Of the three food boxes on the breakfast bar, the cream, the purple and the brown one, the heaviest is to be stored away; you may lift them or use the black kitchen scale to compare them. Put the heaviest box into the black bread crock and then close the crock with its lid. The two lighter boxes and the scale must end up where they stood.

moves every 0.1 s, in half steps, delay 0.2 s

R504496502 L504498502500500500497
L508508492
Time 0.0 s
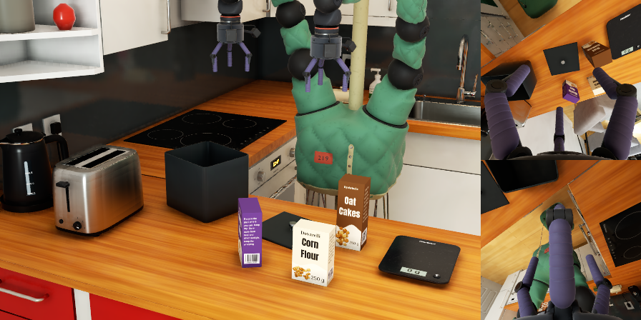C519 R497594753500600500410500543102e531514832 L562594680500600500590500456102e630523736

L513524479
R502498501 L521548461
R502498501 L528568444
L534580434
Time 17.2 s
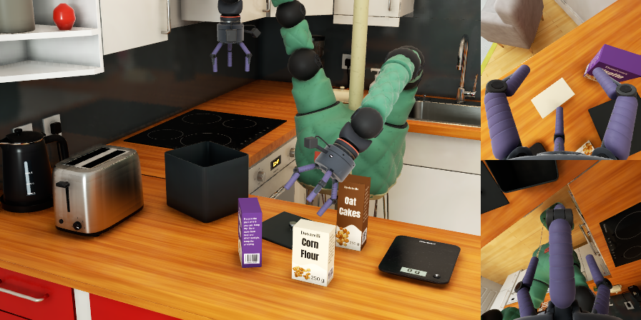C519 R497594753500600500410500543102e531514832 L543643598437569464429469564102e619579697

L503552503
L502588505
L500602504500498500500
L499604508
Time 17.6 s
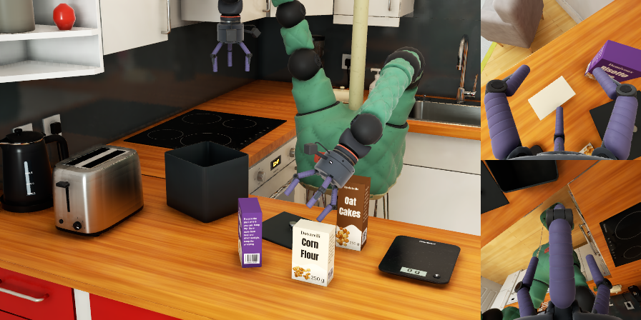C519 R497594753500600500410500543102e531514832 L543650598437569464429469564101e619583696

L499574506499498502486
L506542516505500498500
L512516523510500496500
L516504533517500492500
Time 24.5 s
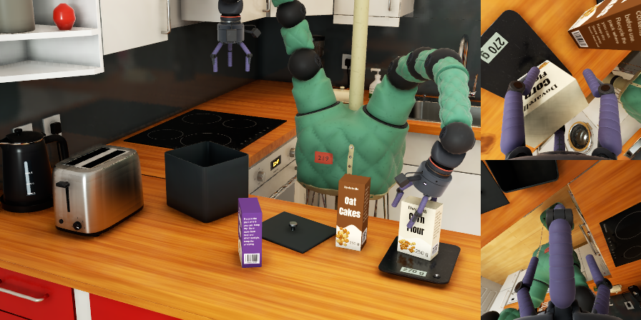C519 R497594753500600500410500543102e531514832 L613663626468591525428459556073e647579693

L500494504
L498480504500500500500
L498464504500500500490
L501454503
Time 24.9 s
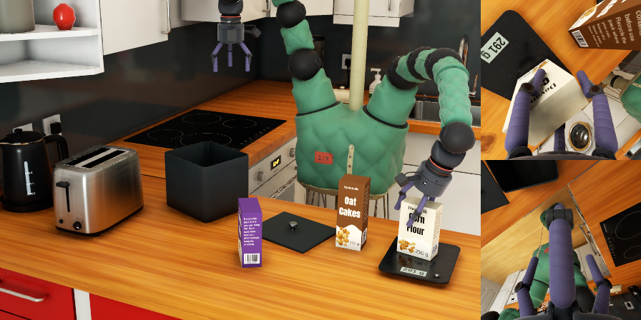C519 R497594753500600500410500543102e531514832 L613663626468591525428460557059e647579693

L501454503
L501470503
hold
L501492503
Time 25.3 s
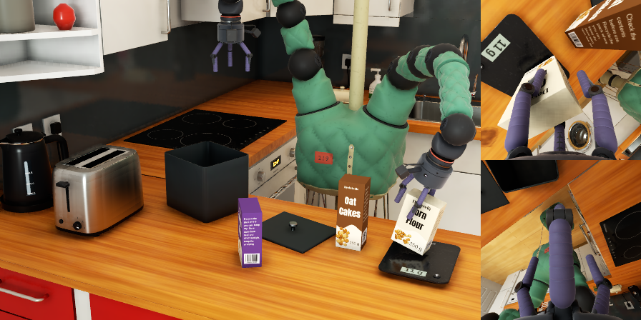C519 R497594753500600500410500543102e531514832 L613657626468591525428459557058e647575694

L501494503500500500506
hold
hold
hold
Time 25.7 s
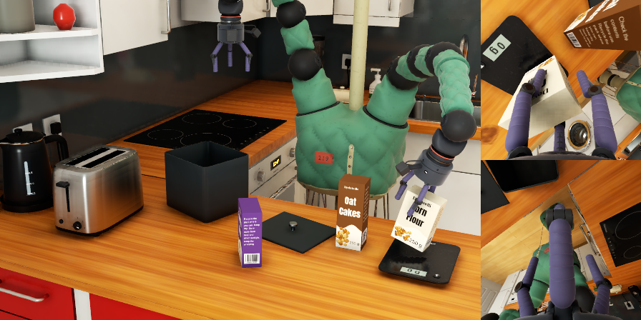C519 R497594753500600500410500543102e531514832 L613656626468591525428459556057e647575694

hold
hold
L474486495494498499490
L447476486487496501500
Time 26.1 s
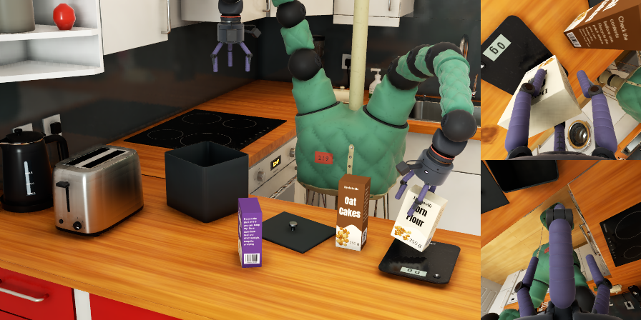C519 R497594753500600500410500543102e531514832 L613656626468591525428459556058e647575694

L415472470480494500500
L395476455476494501500
L385488444473492502500
L382496439471492503500
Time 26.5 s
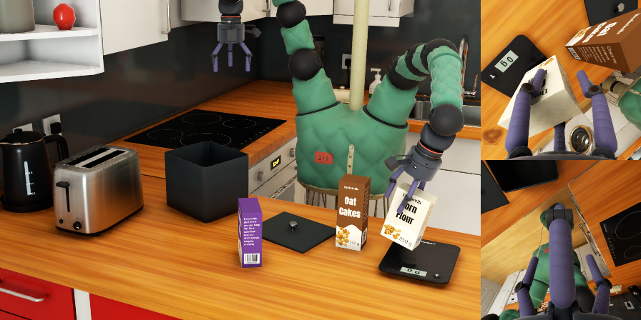C519 R498594753500600500410500543102e531514832 L600652621467593515427465558057e641574695

L380504449471492503500
L376506460471492503500
L372506474471490503500
L372506485471490503500
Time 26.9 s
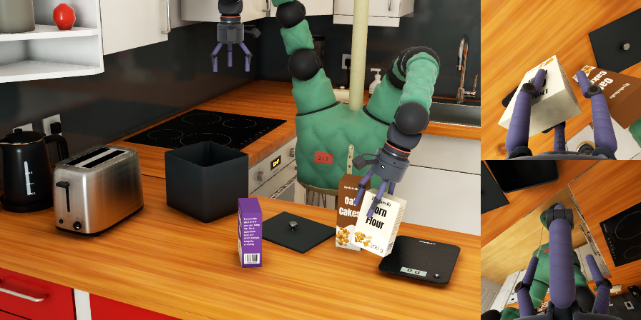C519 R497594753500600500410500543102e531514832 L579653611465594497424474560056e628579694

L373512498471492503500
L379520507472492504500e441498516
L408532511477494503500e456502512
L442536508481496503500
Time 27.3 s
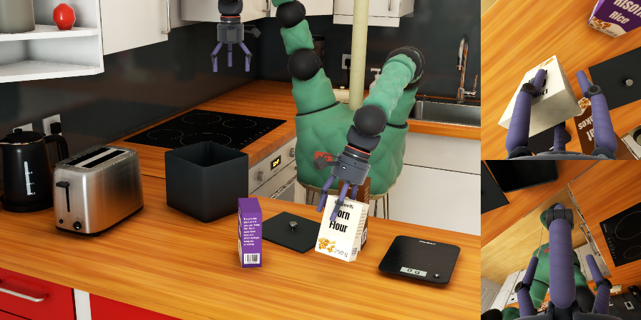C519 R497594753500600500410500543102e531514832 L558656609465592482422482559056e619579696

L476528505
hold
hold
hold
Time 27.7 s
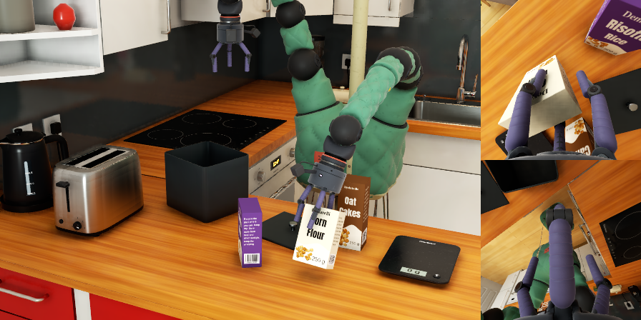C519 R497594753500600500410500543102e531514832 L548662610464589472421486559056e614580698

L503496503
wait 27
L503498503
L504512502
L504526502
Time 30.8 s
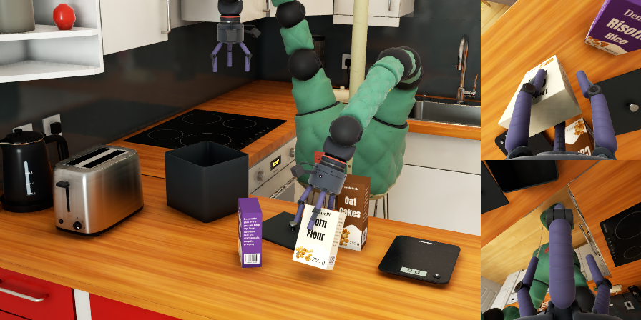C519 R497594753500600500410500543102e531514832 L548662610464589472421486559056e614580698

L501530503
L501522503500498500515
hold
L503498503
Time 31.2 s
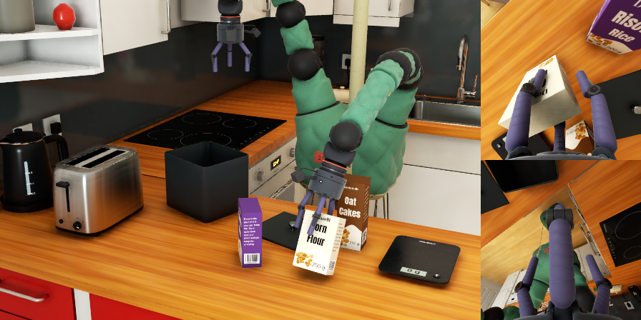C519 R497594753500600500410500543102e531514832 L548667610464589472421486559056e613583698

hold
hold
hold
L500498500498502499508
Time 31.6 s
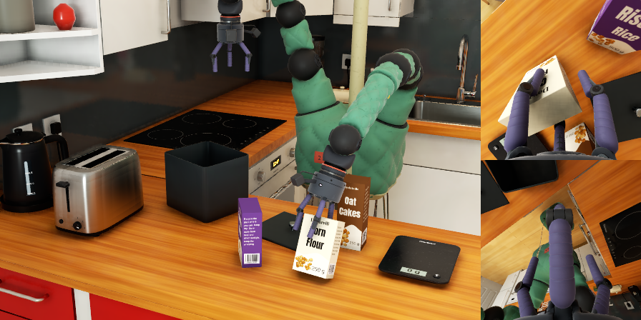C519 R497594753500600500410500543102e531514832 L548668610464589472420486558071e613583698

L495498491495500502500
L490496483491500505509
L486496477488500508500
L487496475485500509509
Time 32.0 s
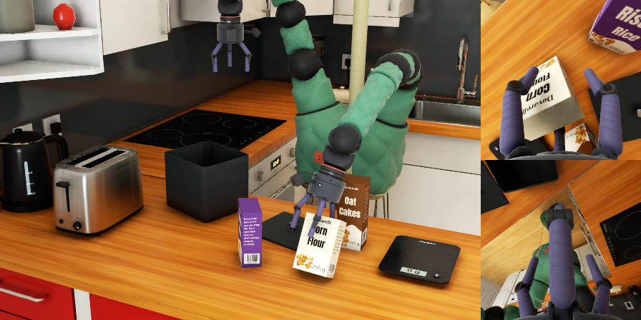C519 R497594753500600500410500543102e531514832 L547668609464588470420487559082e613584698

L486496472485500509500
L486496472485500509509
L485496474488500508500
L486496477488500508500
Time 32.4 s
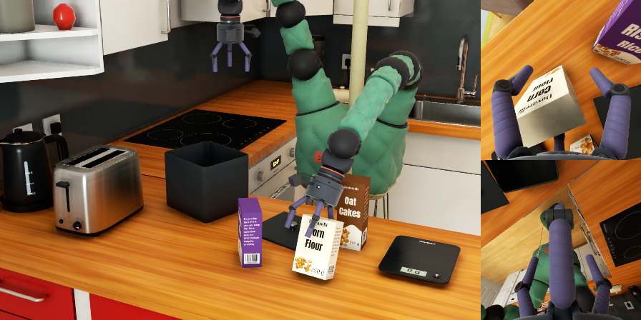C519 R497594753500600500410500543102e531514832 L544668604459584463421488560097e612588697

L492494483
hold
L500494500497500501500
hold
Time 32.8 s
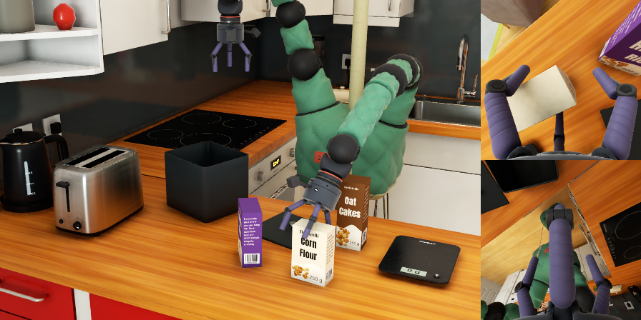C519 R497594753500600500410500543102e531514832 L542668600456580459421488561102e611591697

hold
R491496520 L501468503
R479496543 L502436505
R465496572 L500406515495508496500
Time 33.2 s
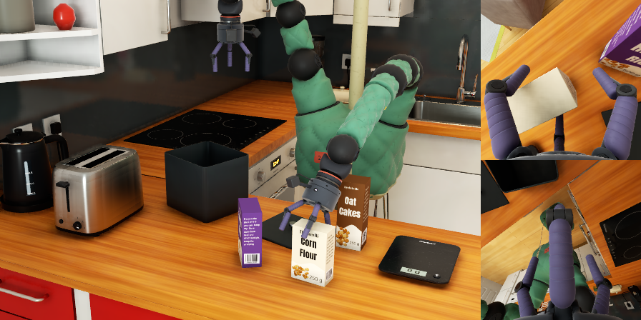C519 R497594753500600500410500543102e531514833 L541668600456579458422489561102e611590697

R456496592 L497402533493518491500
R451498601 L488422560490530483500
R450498603 L475448580489534480500
R449498600 L451466584487538479500
